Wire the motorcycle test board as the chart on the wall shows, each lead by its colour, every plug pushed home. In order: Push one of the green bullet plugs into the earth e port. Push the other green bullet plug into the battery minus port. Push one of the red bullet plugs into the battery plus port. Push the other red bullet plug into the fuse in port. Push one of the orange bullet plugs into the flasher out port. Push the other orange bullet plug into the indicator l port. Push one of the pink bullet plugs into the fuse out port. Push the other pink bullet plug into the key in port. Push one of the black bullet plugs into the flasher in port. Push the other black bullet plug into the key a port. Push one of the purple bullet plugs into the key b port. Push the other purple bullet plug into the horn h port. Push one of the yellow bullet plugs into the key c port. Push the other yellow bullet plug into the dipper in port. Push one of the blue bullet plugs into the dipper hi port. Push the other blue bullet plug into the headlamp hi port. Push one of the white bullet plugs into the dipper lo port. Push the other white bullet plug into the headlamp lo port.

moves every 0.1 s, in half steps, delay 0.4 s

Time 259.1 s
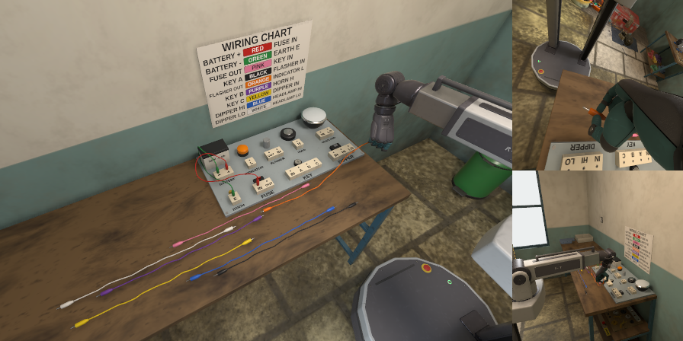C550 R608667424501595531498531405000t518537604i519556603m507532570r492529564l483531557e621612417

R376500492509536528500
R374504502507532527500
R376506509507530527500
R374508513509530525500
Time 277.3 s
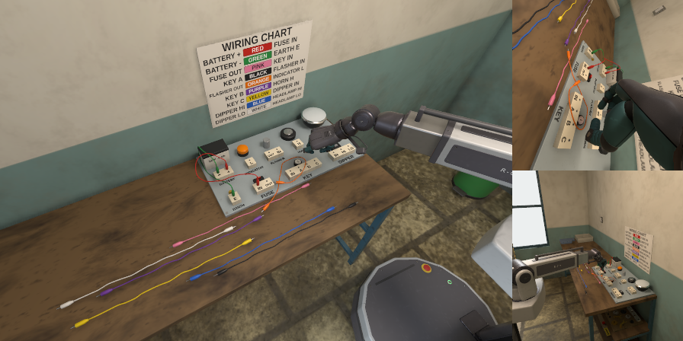C550 R553669417500593536400502493005t517530604i518566605m506536586r491530575l482532567e601619390

R476506496487554507500
R476508493489554509500
R477510494490552510500
R477510494489552511500
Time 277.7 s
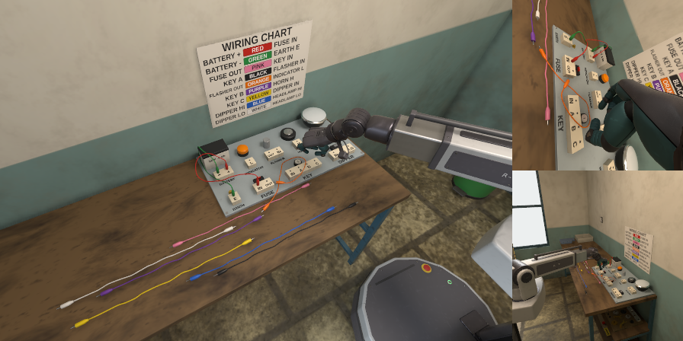C550 R549670416509596525404501528006t517530604i518566605m506536587r491531578l482533569e592619385

R477512494490554513500
R477514494492554511500
R477516494493554513500
R476520493494552514500
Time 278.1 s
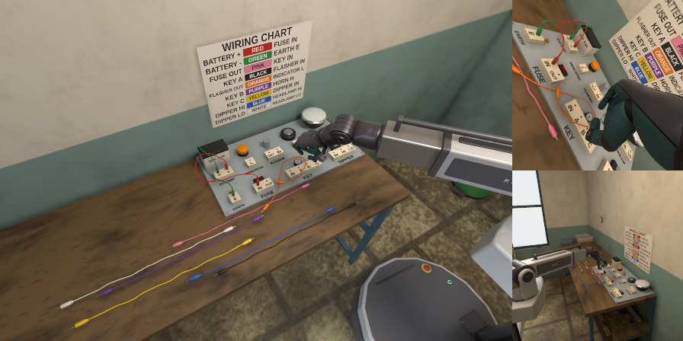C550 R543672413510599511425501566005t517531604i518566605m506536587r491531578l482532570e583620381

R476530493494552514500
R472544492497548514500
R469556492500542511500
R473556493500530508500
